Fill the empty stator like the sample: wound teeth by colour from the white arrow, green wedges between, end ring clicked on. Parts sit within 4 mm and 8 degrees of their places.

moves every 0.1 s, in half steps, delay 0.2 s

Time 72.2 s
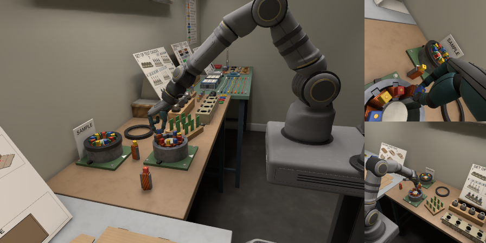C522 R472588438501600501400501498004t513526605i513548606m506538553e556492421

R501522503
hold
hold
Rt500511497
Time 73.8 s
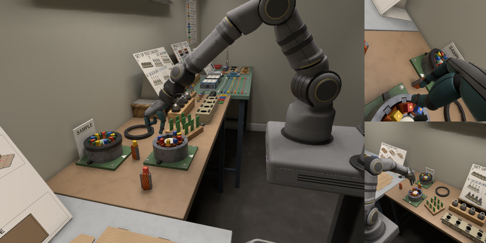C522 R471582426501600501400501500014t514520605i513555606m506538555e558490414

R482508357499530502500
R484516370499530502500m500500505
R490530406501524503500m500500502
R493542445499516502500
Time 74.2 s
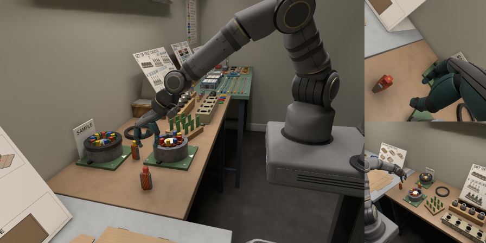C522 R468583402501600500401501514020t513516605i513563605m505536561e559494394

R497536477
hold
hold
hold
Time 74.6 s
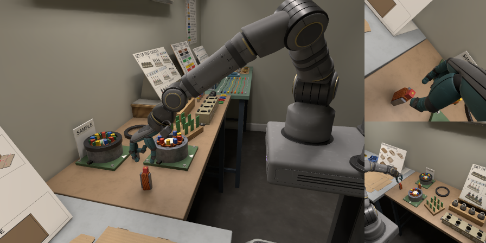C522 R466589392500600500403500523020t513516605i513563605m505536562e559502380

hold
R502514501t500503500i500498500
R502530501500502500500t500506500i500496500
R503538502i500496500
R501536503t500505500i500496500
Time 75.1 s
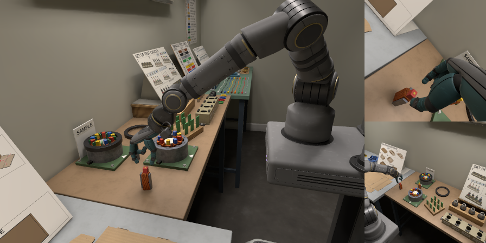C522 R466589392500600500403500522020t513517605i513562605m505536562e559502380

R501524503t500505500i500496500
Rt500504500i500496500
Rt500504500i500496500
Rt500505500i500496500
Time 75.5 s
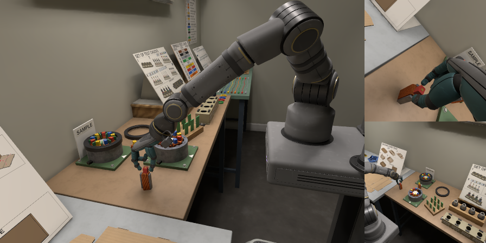C522 R467595392500600500403500523011t513523605i513558605m505536562e557504380

Rt500505500i500496500
Rt499505500i500495500
Rt499500500i500495500
R501498503t500504499i500497499
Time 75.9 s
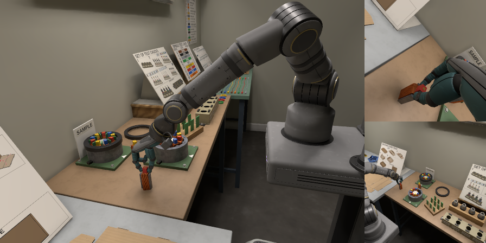C522 R467596392500600500403500523004t513528605i513554605m505536562e557504380

R501494503t501509497i501493498m500500498
R501486503t502513495i502491496m500500497
R499468502
R499446502t501512496i502489496m500500497
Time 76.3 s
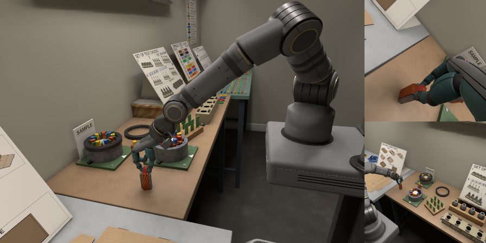C522 R467596392500600500403500523003t513529605i513552605m505536562e557504380

R499418502m500500497
R502396504
R509384508499506502500
R520386517500514500500m500500497
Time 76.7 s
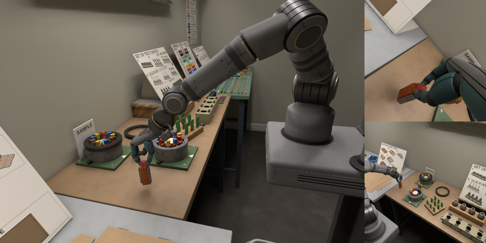C522 R466589392500600500403500523001t513530604i514552605m505537558e560502380

R549412536500534500500
R575442558501554498500e572498457
R582470585500570500500
R570484609500578500500m500501499
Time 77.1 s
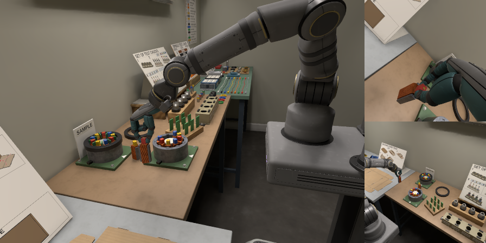C522 R469570394500600500405500530001t513531604i513552605m505537555e568496380

R543494632500580500500
R518500650501578498500
R501500663503578499500
R492502663503574499500
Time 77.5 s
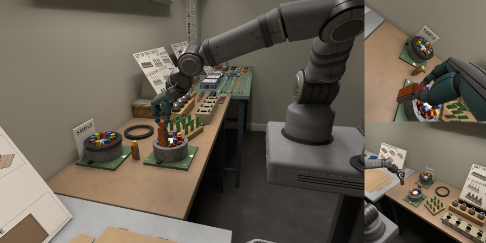C522 R481567409500600499425500566001t513531604i513552605m505537554e575499372

R492512651502570501500
R492528632500560500500
R496544593500542500500
R500554556500524500500
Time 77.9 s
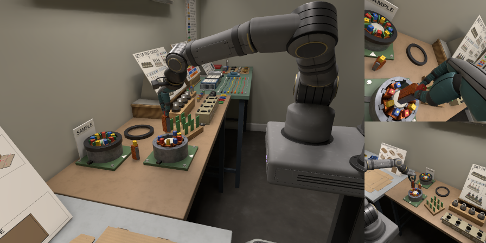C522 R481567436500600500460500592002t513531604i513552605m505538553e561507374

R500542523e477528500
hold
R501506503
hold
